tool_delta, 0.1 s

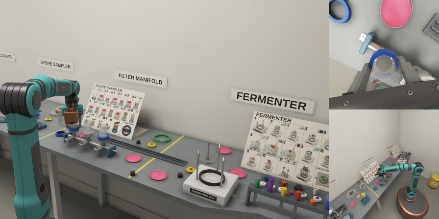R -500 633 1499, 0 100 0, 97 0 24, 59. Base. Camera 745, 1 33 94, 100 -3 0

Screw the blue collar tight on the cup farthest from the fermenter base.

R500500499500500501490 B500500500
